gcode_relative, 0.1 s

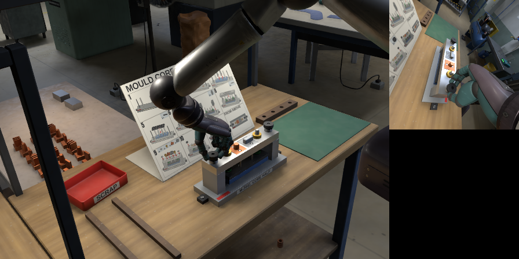R 521 223 129, 0 0 -100, -12 -99 0, 20, tips 14 27 124, 24 63 125, 6 62 125, -10 43 56, -22 42 51. Base. Camera -212 664 702, 76 -41 -50, -50 -87 -6

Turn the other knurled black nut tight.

G91 G1 X0.0 Y0.0 Z0.0 A-0.1 B0.0 C-5.9 S5.2
